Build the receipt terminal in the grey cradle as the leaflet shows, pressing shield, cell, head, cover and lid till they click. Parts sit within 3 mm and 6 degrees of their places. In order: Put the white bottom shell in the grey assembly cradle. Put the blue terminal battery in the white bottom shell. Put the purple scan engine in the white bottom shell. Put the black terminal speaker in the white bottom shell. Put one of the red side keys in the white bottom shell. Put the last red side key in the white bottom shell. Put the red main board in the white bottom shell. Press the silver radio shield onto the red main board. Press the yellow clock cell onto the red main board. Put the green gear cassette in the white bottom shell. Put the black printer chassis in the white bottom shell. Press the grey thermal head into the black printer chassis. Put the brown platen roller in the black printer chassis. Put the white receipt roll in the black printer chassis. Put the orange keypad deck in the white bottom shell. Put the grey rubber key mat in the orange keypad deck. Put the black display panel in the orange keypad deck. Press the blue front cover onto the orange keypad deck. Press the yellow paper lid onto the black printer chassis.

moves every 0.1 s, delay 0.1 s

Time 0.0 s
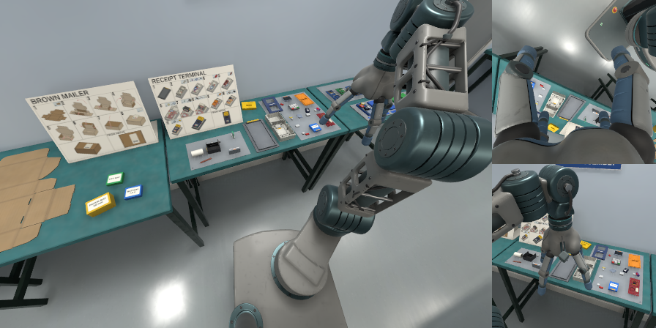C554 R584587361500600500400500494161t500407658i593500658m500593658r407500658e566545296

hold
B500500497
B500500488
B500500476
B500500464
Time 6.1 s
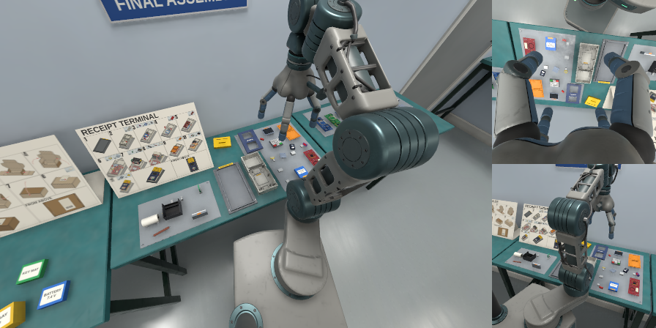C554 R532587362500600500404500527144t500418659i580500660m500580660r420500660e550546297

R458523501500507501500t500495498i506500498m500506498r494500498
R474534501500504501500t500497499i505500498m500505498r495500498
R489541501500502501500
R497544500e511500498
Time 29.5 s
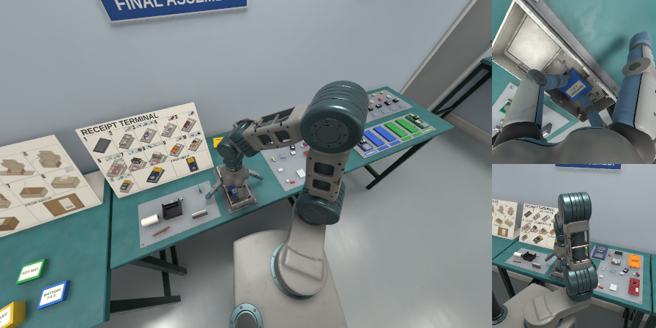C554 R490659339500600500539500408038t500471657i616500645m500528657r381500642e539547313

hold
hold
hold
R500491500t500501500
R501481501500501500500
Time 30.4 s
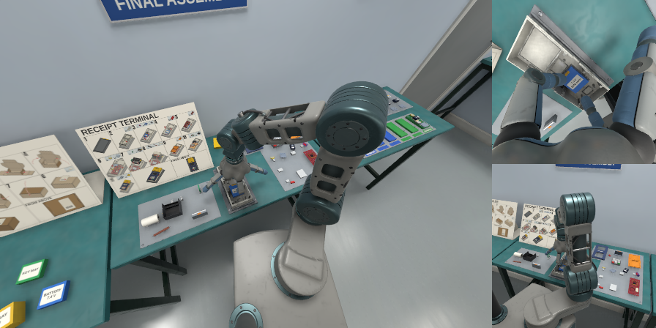C554 R491647341499600500529500404045t500468657i624500638m500532657r377500638e546546310

R522492517499542500500t500502499i499500501m500497499r501500501
R523497517499543500500t500501501i501500499m500499501r499500499
R523499517500543499500t500501500i499500501m500498500r501500501
R522500517500543499500t500501501i500500499m500499501r499500499
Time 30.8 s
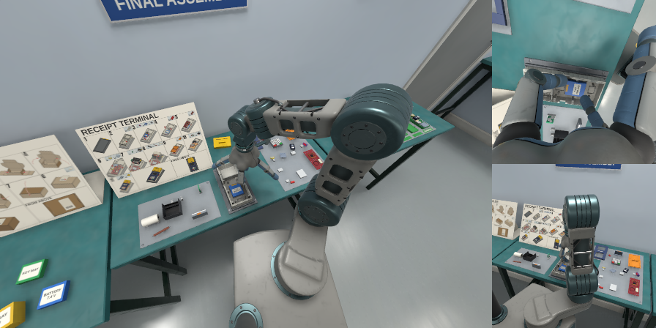C554 R499643346500600500479500402040t500471656i624500638m500529656r377500639e551545308

R522500517500543500500t500502499i499500501m500497499r501500501
R522500517500543500500t500501500i501500499m500499500r499500499
R522500517500542499500t500502499i499500501m500497499r501500501
R522500517500542499500t500501501i501500499m500499501r499500499
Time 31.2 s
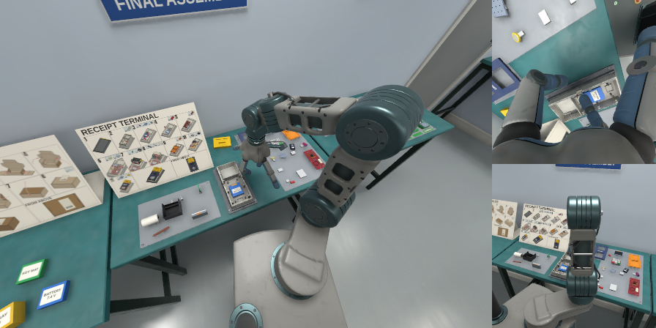C554 R509642355500600499419499441036t500472657i623500639m500527657r377500639e554545308

R522500517500543499500t500501500i499500501m500498500r501500501
R522500517501543499500t500501501i501500499m500500501r499500499
R522500517501542500500t500502499i499500501m500497499r501500501
R522500516500542500500t500499500i501500499m500501500r499500499
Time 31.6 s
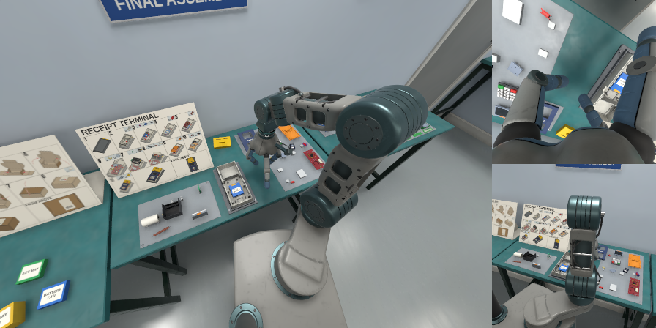C554 R518642361500600499400500493034t500474657i623500639m500526657r377500639e554545309

R522500516500543500500t500503499i499500501m500496499r501500501
R522500517500543499500t500502501i501500499m500499501r499500499e503501507
R522500517500543499500t500501499i499500501m500497499r501500501
R523500517500543499500t500501501i501500499m500500501r499500499
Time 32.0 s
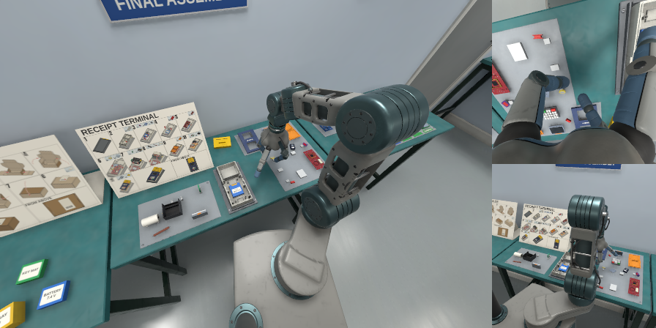C554 R529642369500600499420501560029t500476657i623500639m500523657r377500639e556546311

R521500517501542500500t500502499i499500501m500497499r501500501
R521500517501542500500t500502501i501500499m500499501r499500499
R523500517501543499500t500501499i499500501m500497499r501500500
R522500517500543499500t500501501i501500499m500500501r499500499
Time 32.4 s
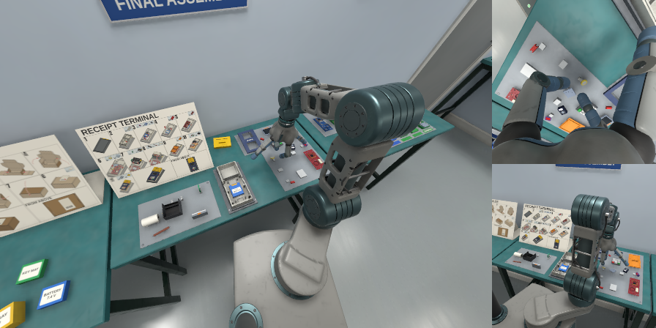C554 R538642377500600499472501596025t500478657i623500639m500522657r377500639e556546314

R522500517500542499500t500502499i499500501m500497499r501500501
R522500517501542500500t500501501i501500499m500500501r499500499
R522500516501543500500t500502499i499500501m500496499r501500501
R522500516501543499500t500501501i501500499m500500501r499500499
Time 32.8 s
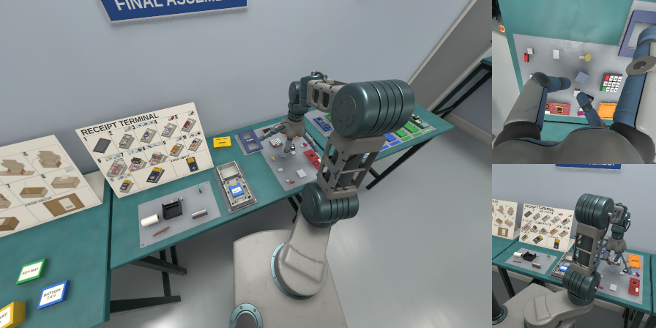C554 R548643384500600499535501594022t500479657i623500639m500520657r377500639e556547319

R522500517500543499500t500502499i499500501m500497499r501500501
R520500516500539499500t500499500i501500499m500501500r499500499e505504514
R513500510501524500500t500500501m500501500e505503508
R505500503501509500500t500500501m500501501
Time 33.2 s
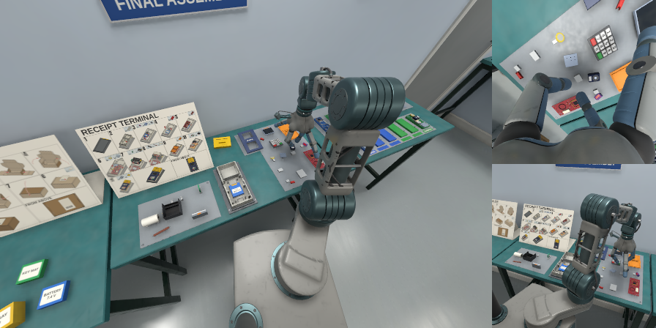C554 R556643390501600499580500561019t500481657i623500639m500518657r377500639e557549326

hold
hold
R509500507500517500500t500502499m500499499
R518500514500535500500t500501500m500499500
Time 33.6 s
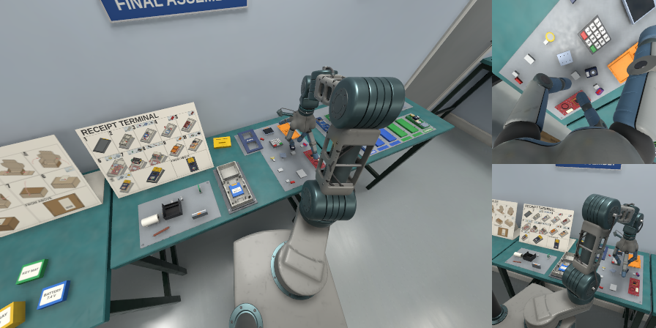C554 R558643392501600499588500548021t500480658i624500638m500520657r376500638e557549326

R523500517500543499500t500504499i497500503m500494498r502500502
R523500517500543499500t500501500i500500501m500498500r500500501
R522500517501543499500t500503499i499500501m500497499r501500501
R522500517501542499500t500499501i501500499m500502501r499500499
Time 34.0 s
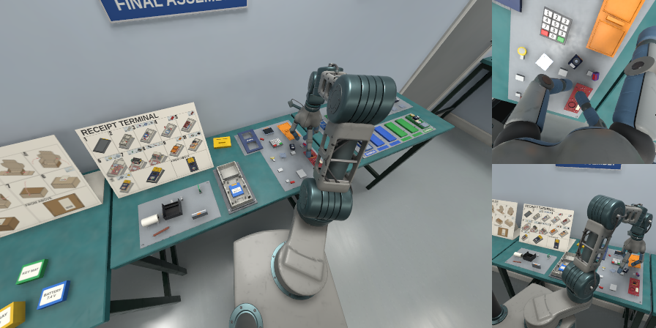C554 R567642398501600499600499493014t500483657i623500639m500516656r377500639e558551333

R520500515501539499500t500502499i499500500m500497499r502500501
R518500513501535499500t500503499i496500504m500496498r507500506
R513500510501526500500t500499500i501500499m500501500r499500499
R509500507500517500500t500501500i500500501m500498500r499500500
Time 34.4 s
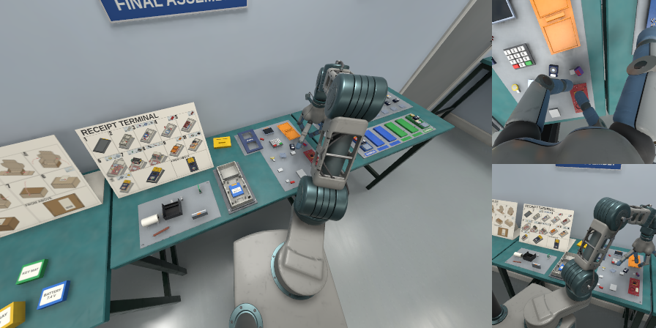C554 R575643405501600499579498439010t500485656i622500640m500514656r379500640e560555339

R504500503500508500500t500502499i497500503m500497499r504500503
R501500501i495500504r507500505
Rt500498501i503500497m500503502r497500497
hold
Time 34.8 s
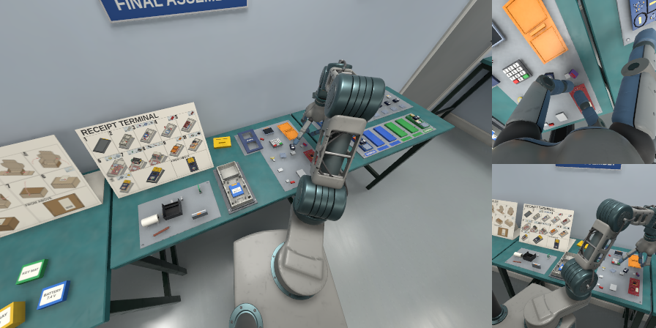C554 R578643407500600499568499427007t500487656i619500642m500512655r382500643e560556341

Rr495500496
R500505500r497500498e502505499
R500513500e502513499
R500520500e501519499
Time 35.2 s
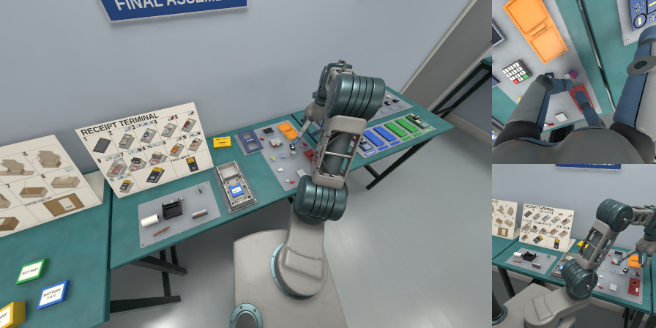C554 R578643407501600499568499427013t500484657i624500638m500516657r377500639e561556341

R500521500e500521499
R500518500e500519499
R500510500e500511499
Re500503499
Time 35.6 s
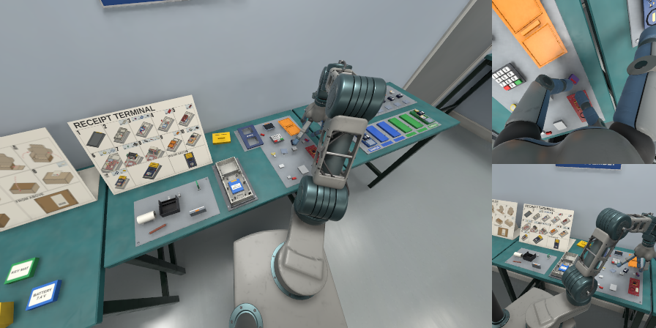C554 R578643407501600499568499427013t500484657i624500638m500516658r376500638e561556341

hold
hold
hold
R501508500
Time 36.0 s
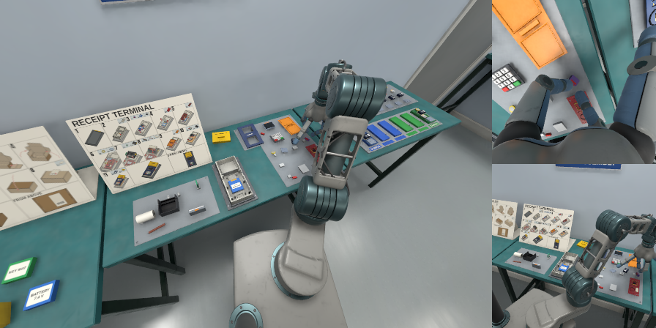C554 R578643407501600499568499427013t500484657i624500638m500516658r376500638e561556341

R501516501500499500500
R501518501
R501514500501499500500
R500507500
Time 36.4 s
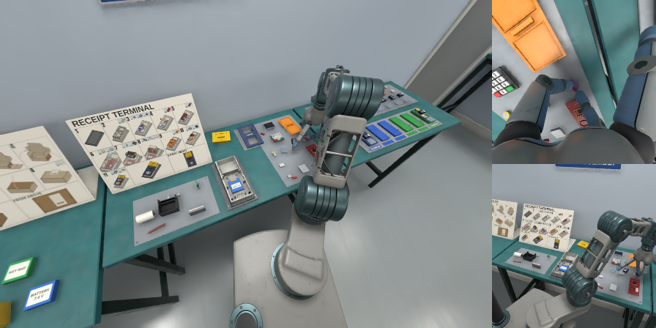C554 R578649407501600499569499428013t500484657i624500638m500516658r376500638e562557342

R500503500
hold
Rt500504500m500495500
Rt500502499i499500501m500496498r501500501
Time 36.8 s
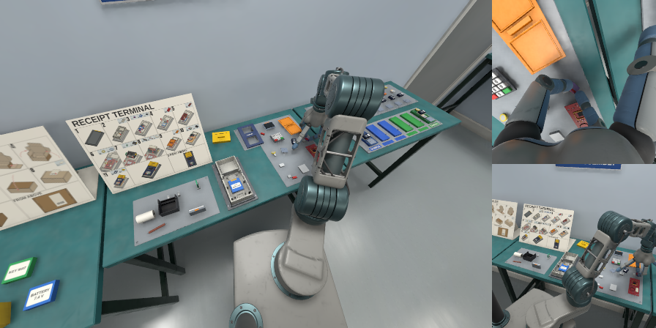C554 R578650407501600500569499428013t500484657i624500638m500516658r376500638e562557343

Ri495500505m500495498r503500503
Rt500502499i493500506m500495498r505500504
Ri493500506r505500504
Rr505500504
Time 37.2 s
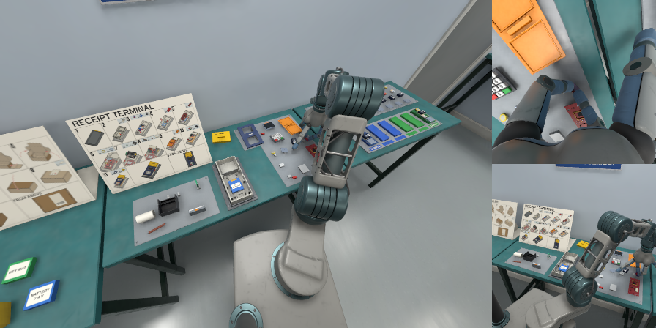C554 R578650407501600500569499428006t500487656i619500642m500511657r380500641e562557343

Ri495500504r507500505
Rr506500505
R500499500501500499500
R500498500502500498500r503500502
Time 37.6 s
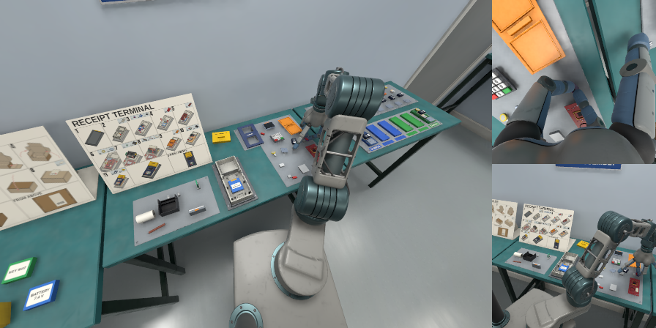C554 R578650407501600500569499428004t500488656i614500647m500510656r386500647e562557343

R500499500503500497500r500500499
R501501500504500497500r499500499
R500503500503500498500r501500500
R500504500r501500501
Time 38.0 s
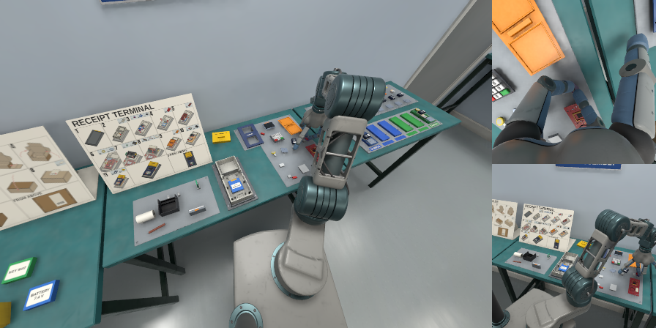C554 R578650407505600505569500428004t500488656i613500647m500510656r387500647e560556340

R500504500
hold
hold
R500500500500500500500
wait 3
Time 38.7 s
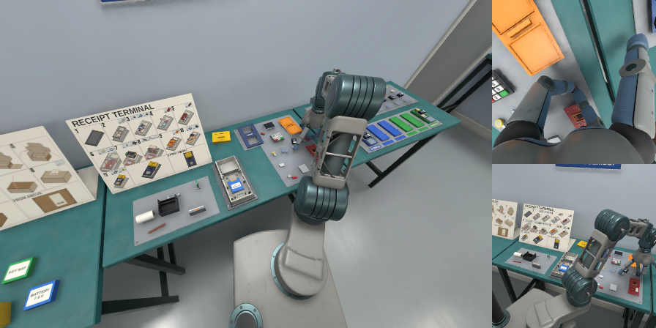C554 R579650408505600505569500428004t500488656i613500647m500510656r388500648e560555340

Ri501500499m500499499
Rt500499500i504500497m500501500r495500497
Rt500497501i508500493m500504501r490500492
Ri509500492m500506501r489500491
Rt500497501i507500494m500505501
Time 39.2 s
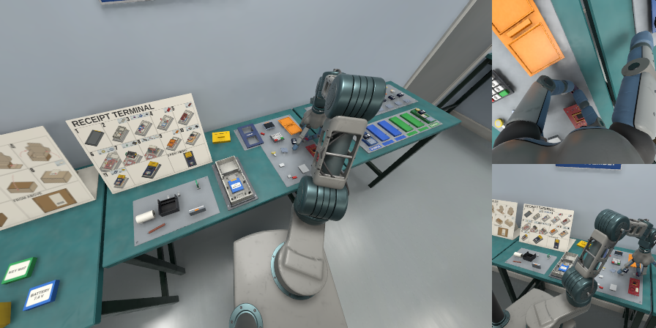C554 R579650407505600505569500428007t500486657i619500643m500512656r382500643e560555340

Rt500497501
hold
hold
Rt500499501
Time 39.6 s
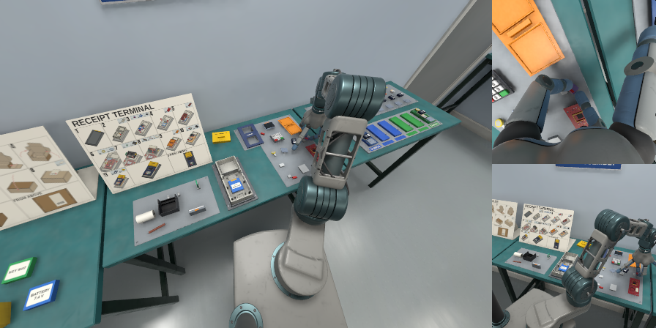C554 R578650407505600505569500428014t500484657i624500638m500516657r376500639e560555340

hold
R500499500
R500496500
R499491499499500500500
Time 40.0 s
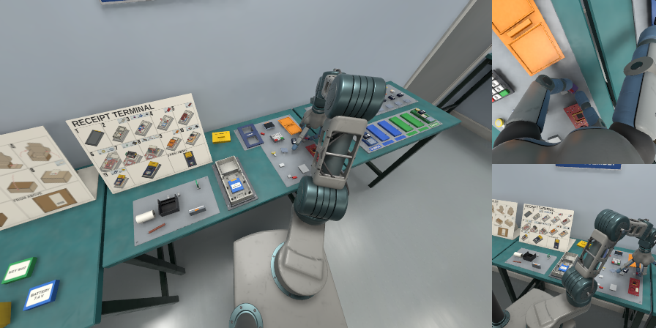C554 R578650407505600505569500428014t500483658i624500638m500516657r376500639e560555340

R499485498t500501499
R498484498499500501500
R497490497498500502500
R497497497498500502500
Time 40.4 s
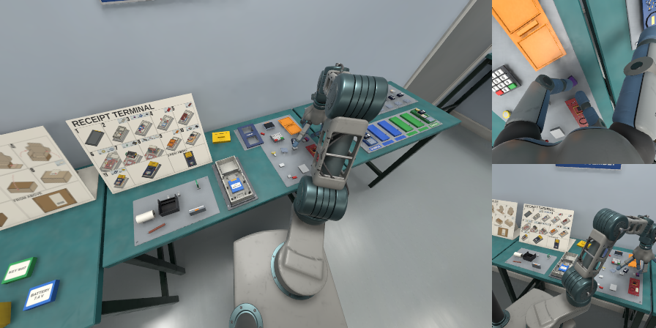C554 R578644407504600504569500428013t500484657i624500638m500516657r376500638e560554338

hold
hold
R500500500
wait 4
R499503500500503500500
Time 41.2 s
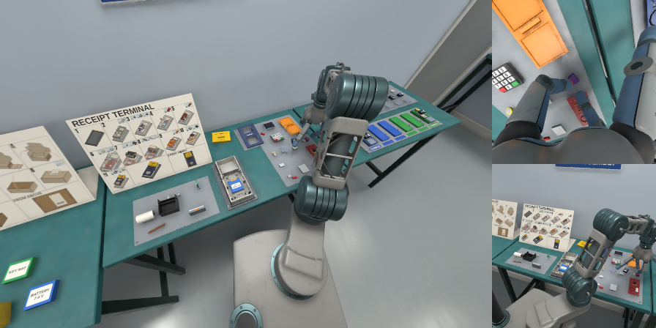C554 R577644406503600503569500428013t500484657i624500638m500516657r376500638e560554338

R499507501500506500500
R499511501500507500500
R498514501500507500500
R498513501
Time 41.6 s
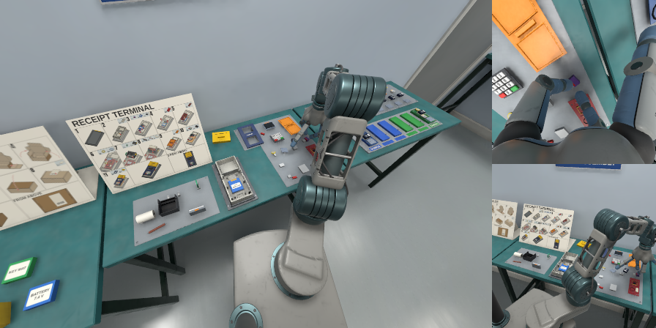C554 R577647406503600502564500423013t500484657i624500638m500516657r376500638e560555339

R499511501
R501506500500501500500
hold
R500500500500500500500
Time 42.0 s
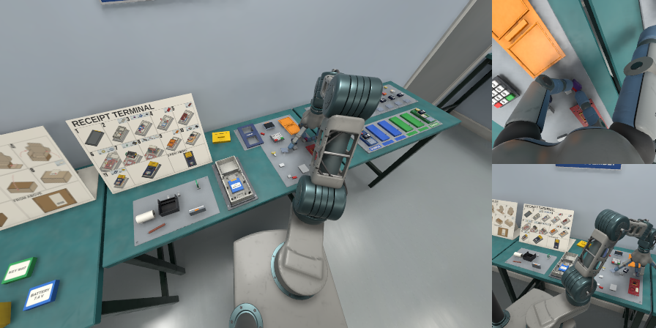C554 R576651406503600502561500421013t500484657i624500638m500516657r376500638e559556341

Rm500496500
hold
Rt500501499m500499499
Rt500503499i497500502m500497498r502500502
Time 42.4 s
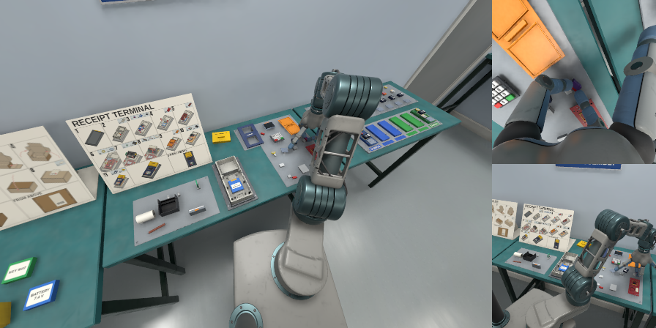C554 R576651407503600502561500421012t500484657i624500638m500514658r376500638e559556341

Rt500504499i496500504m500496498r504500503
Ri494500505m500497499r505500504
Ri493500505r505500504
Ri495500504r507500505
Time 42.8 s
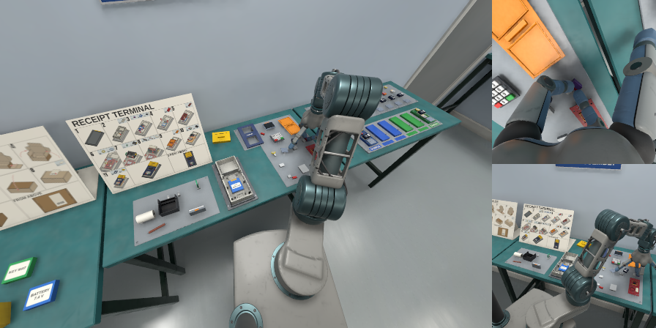C554 R577651407503600502561500421005t500488656i619500642m500511656r381500642e559556341

Ri494500504r506500505
R500499500r505500504
R500491500
R499482500
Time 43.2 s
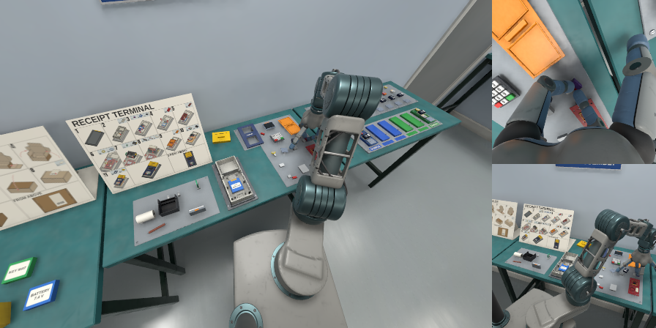C554 R576651406503600502561500421004t500488656i612500647m500511656r387500647e559556341

R496474496500498500500i499500501
R490471490500495500500t500502501i512500491m500499502r488500490
R485479485500493500500
Rt500503501m500498501
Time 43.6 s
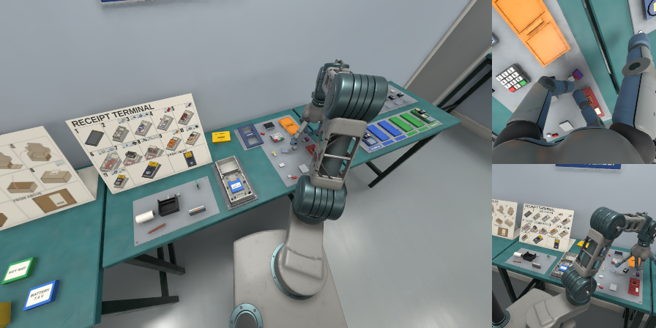C554 R574640404503600503565500424003t500489657i618500643m500510657r382500643e558553336

R497500497t500504500m500496500
Rt500504500m500496500
Rt500502499m500496498r501500501
Rt500503498i498500502m500494497r505500504
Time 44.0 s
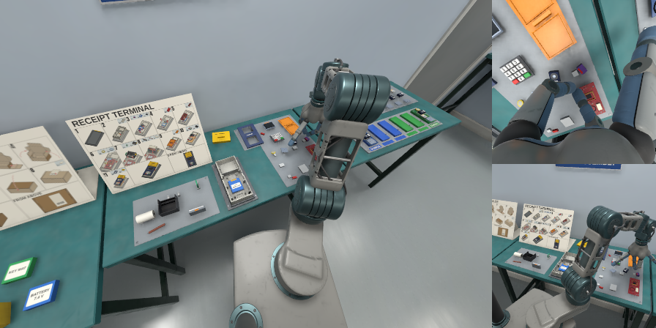C554 R572639402503600502567500425000t500492658i623500639m500508658r376500638e556551333

Rt500502498m500497497r504500503
Rt500497499i499500500m500502499r501500501
Rt500493500i502500498m500507500r497500497
Rt500493501m500508501r496500497
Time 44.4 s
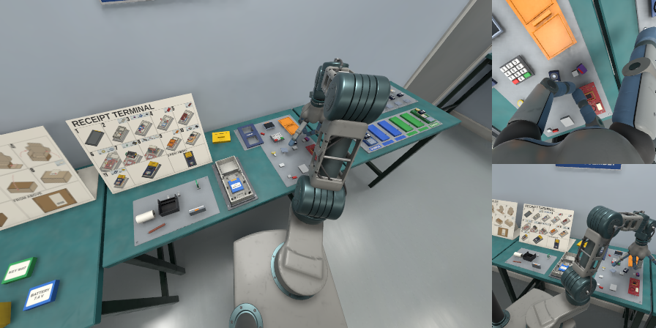C554 R572639402503600502566500425000t500490657i622500640m500509657r379500641e556551333

hold
hold
hold
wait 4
R506501506500502500500
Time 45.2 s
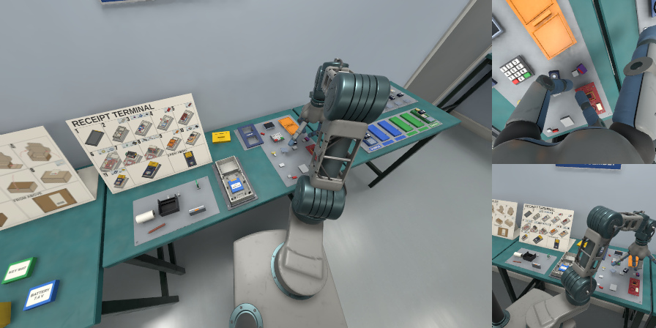C554 R572639402503600502566500425013t500484658i624500638m500516658r376500638e556551333

R512504512500504500500
R510510510500504500500
R504513505
R501509501
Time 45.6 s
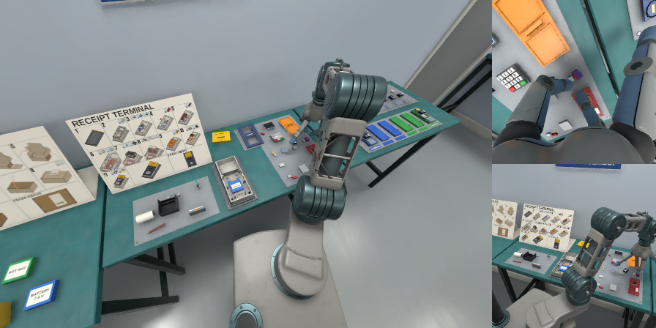C554 R575641405503600502563500423013t500484658i624500638m500516658r376500638e558553337

R501504500
hold
hold
hold
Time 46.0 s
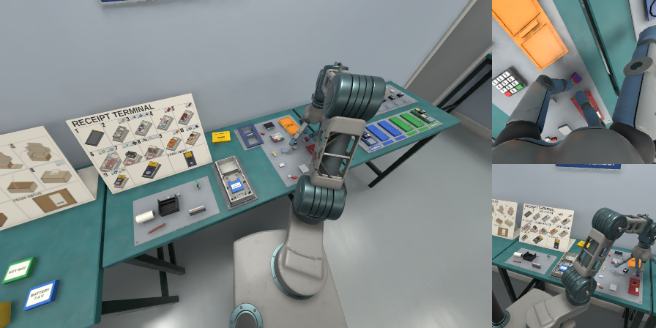C554 R576644406503600502563500422013t500484658i624500638m500516658r376500638e558554338

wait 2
R501505501500501500500
R502511502
R502514503500501500500
R502513503
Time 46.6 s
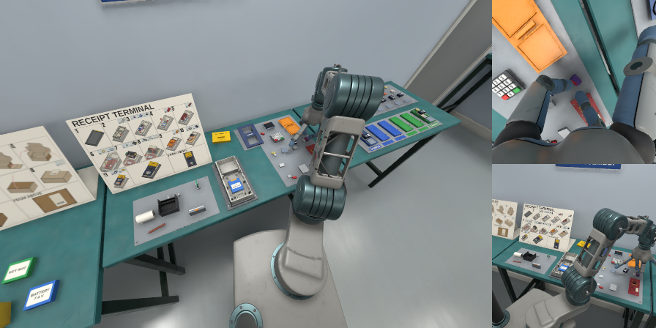C554 R576647406503600502562500422013t500484658i624500638m500516658r376500638e559555339

R501511501
R501509500
hold
R500501500
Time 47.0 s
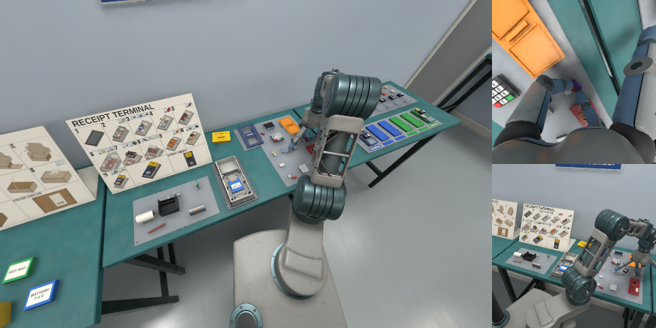C554 R577651407503600502562500421013t500484658i624500638m500516658r376500638e559556342

Rt500501499m500498499
Rt500503498i498500502m500494497r503500502
Ri496500504r504500504
Ri495500504m500496498r506500505
Ri496500504r507500505
